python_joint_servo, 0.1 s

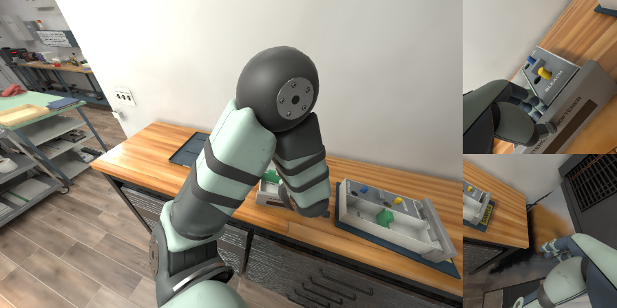R joints 169 -11 -55 76 -77 -46 34, 446 -286 1456, 0 1 -100, 100 0 0, 81, tips 13 -10 103, 18 89 104, 3 90 105, -11 90 102. L joints 153 1 19 137 46 7 55, 431 260 1102, 8 8 -99, -71 -70 -11, 11, tips 12 -29 104, 18 -52 105, 3 -52 105, -10 -52 102. Torso joints 841. Base. Head 60 40. Camera 96 74 1584, 38 66 -64, 87 -50 0
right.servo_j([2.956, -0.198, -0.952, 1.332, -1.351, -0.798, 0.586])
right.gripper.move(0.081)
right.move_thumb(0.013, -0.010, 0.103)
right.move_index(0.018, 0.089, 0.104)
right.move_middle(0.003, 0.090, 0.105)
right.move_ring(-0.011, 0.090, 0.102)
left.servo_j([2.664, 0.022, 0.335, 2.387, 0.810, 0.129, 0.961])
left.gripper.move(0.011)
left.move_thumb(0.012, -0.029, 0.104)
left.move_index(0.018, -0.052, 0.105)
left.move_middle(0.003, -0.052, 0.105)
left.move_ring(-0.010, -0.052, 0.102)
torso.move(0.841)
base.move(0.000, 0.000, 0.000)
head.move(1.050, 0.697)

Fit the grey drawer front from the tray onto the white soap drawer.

left.servo_j([2.652, 0.018, 0.334, 2.392, 0.811, 0.142, 0.974])
left.gripper.move(0.000)
left.move_thumb(0.013, -0.050, 0.096)
left.move_index(0.017, -0.040, 0.101)
left.move_middle(0.003, -0.046, 0.103)
left.move_ring(-0.010, -0.050, 0.101)
